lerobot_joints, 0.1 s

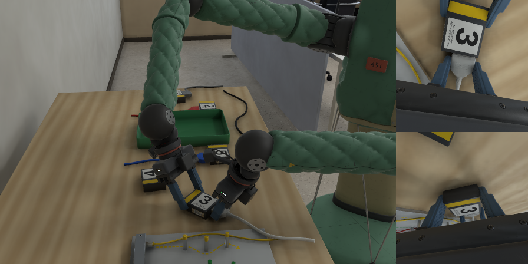R joints -64 135 43 86 143 -52 -74, 880 -321 19, 4 49 -87, -100 8 0, 60. L joints 86 7 -88 69 98 -71 -36, 880 -235 18, -3 -38 -93, -100 10 0, 39. Torso joints 512. Camera 1557 114 643, -75 -46 -48, -52 85 0
{"right_j1.pos": -64.0, "right_j2.pos": 135.2, "right_j3.pos": 42.6, "right_j4.pos": 85.9, "right_j5.pos": 143.2, "right_j6.pos": -51.6, "right_j7.pos": -73.6, "right_grip.pos": 54, "left_j1.pos": 85.8, "left_j2.pos": 7.0, "left_j3.pos": -87.9, "left_j4.pos": 69.2, "left_j5.pos": 97.7, "left_j6.pos": -71.0, "left_j7.pos": -35.7, "left_grip.pos": 35, "t1.pos": 511.7}

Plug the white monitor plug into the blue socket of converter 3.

{"right_j1.pos": -64.0, "right_j2.pos": 135.3, "right_j3.pos": 42.7, "right_j4.pos": 86.0, "right_j5.pos": 143.0, "right_j6.pos": -51.6, "right_j7.pos": -73.7, "right_grip.pos": 42, "left_j1.pos": 85.9, "left_j2.pos": 6.9, "left_j3.pos": -87.9, "left_j4.pos": 69.3, "left_j5.pos": 97.6, "left_j6.pos": -71.1, "left_j7.pos": -35.5, "left_grip.pos": 24, "t1.pos": 511.4}
